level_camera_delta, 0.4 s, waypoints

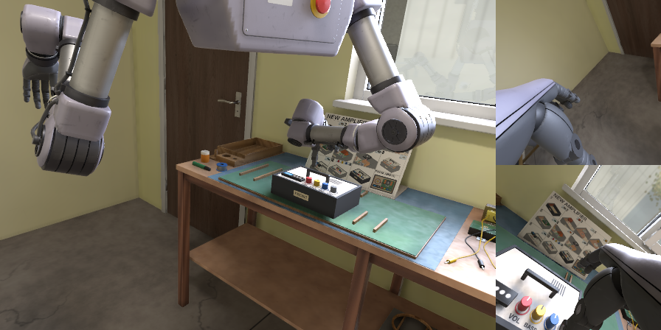R 280 330 1106, 19 96 20, 67 -27 69, 96, tips 16 -12 123, 26 106 124, 5 107 125, -11 40 66, -27 38 60. L -483 182 877, 0 100 0, 56 0 -83, 96, tips 15 12 123, 26 -105 124, 5 -106 125, -16 -106 122, -40 -102 103. Base. Camera 536, 2 32 95, 100 -7 0

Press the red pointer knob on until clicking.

R498492463500500500500t500501500i500500500m500500499r500500500l500500499 L500500500t500500500i500500500m500500500 B500500500
